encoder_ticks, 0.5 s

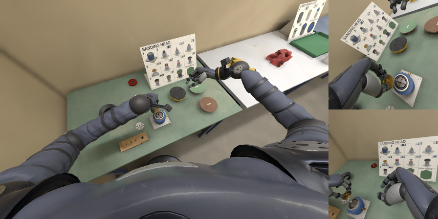R joints 22 58 -26 105 97 -51 18, 500 -203 242, -19 71 -68, 97 26 0, 5, tips 16 33 125, 16 62 125, 7 44 75, -10 40 66, -21 39 60. L joints 37 22 -65 121 14 -91 54, 430 -1 157, 0 0 -100, -95 31 0, 12, tips 15 -30 124, 24 -56 125, 6 -58 125, -10 -42 56, -22 -42 51. Torso joints 857. Base. Camera 115 -10 690, 48 -7 -87, -14 -99 0
2300,2710,1753,3248,3151,1473,2249,5,16,33,125,16,62,125,7,44,75,-10,40,66,-21,39,60,2466,2299,1309,3425,2212,1013,2666,12,15,-30,124,24,-56,125,6,-58,125,-10,-42,56,-22,-42,51,857,0,0,2048

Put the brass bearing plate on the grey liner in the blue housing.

2299,2710,1753,3248,3151,1473,2248,5,16,32,125,16,62,126,7,44,75,-10,41,65,-21,39,60,2457,2262,1280,3407,2181,1012,2671,0,16,-51,117,22,-47,121,6,-46,120,-10,-42,56,-21,-41,51,857,0,0,2048
